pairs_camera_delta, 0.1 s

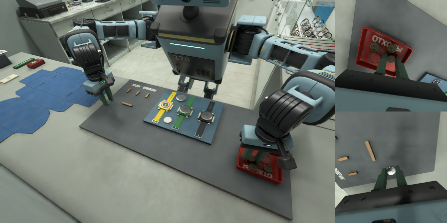R -260 -47 675, 6 70 72, -45 66 -60, 23. L 264 142 483, 5 70 72, -97 -14 21, 23. Base. Camera 493, -5 -70 -71

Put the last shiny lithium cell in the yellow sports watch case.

R: position x=+41 y=-13 z=-16 rotation rx=+0.1 ry=-0.1 rz=+0.0 grip=-3 | L: position x=+0 y=+3 z=+3 grip=-4 | base forward=+0 left=+0 turn_left=+0.0
